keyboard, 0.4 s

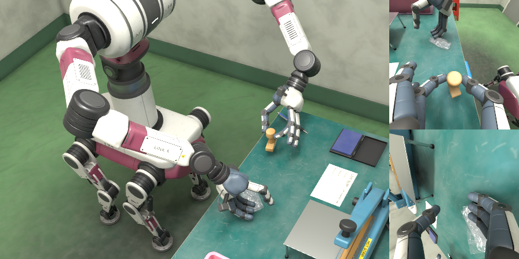R 36 1224 946, 63 77 -14, -75 64 17, 55, tips 0 -37 145, 23 35 147, 0 35 147, -23 35 147. L 99 1181 1194, -54 61 -58, -73 0 68, 24, tips 0 22 145, 23 -79 145, 0 -20 146, -23 -79 145. Camera 1268, -8 69 72, 99 12 0

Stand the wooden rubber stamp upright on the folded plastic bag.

R> x1 L> a21 r18 s41 q8 x14
